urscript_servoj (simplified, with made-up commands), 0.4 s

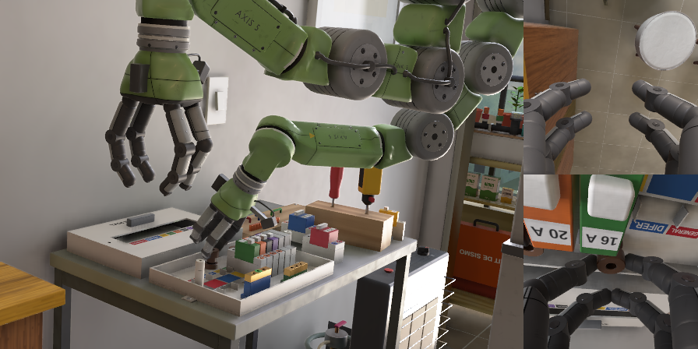R joints -57 22 6 65 134 85 113, 464 233 890, 49 10 -87, -21 98 0, 21, tips 18 -17 146, 18 19 146, -18 6 142, -18 -6 142. L joints 74 1 83 33 108 162 40, 208 643 1125, 0 0 -100, -99 -11 0, 39, tips 18 28 146, 18 -27 146, -18 -27 146, -18 28 147. Torso joints 833. Base. Camera -369 1241 1313, 57 -80 -21, -80 -59 8
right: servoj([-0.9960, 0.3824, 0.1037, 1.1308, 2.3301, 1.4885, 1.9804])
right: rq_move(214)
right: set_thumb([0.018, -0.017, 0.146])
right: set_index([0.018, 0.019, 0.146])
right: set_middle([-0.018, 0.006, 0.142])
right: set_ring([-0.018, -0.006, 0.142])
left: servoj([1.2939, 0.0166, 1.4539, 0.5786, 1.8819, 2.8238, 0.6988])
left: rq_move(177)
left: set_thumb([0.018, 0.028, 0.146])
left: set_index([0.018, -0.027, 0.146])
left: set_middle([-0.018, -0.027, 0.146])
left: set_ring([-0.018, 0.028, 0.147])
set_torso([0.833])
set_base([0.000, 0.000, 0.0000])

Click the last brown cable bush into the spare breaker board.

right: servoj([-1.0207, 0.4924, 0.0665, 1.0071, 2.2197, 1.5871, 2.2421])
right: rq_move(243)
right: set_thumb([0.018, -0.003, 0.140])
right: set_index([0.018, -0.002, 0.138])
right: set_middle([-0.018, 0.000, 0.139])
right: set_ring([-0.018, 0.001, 0.139])
left: servoj([1.2938, 0.0152, 1.4556, 0.5787, 1.8814, 2.8243, 0.6985])
set_base([0.000, 0.000, -0.0001])
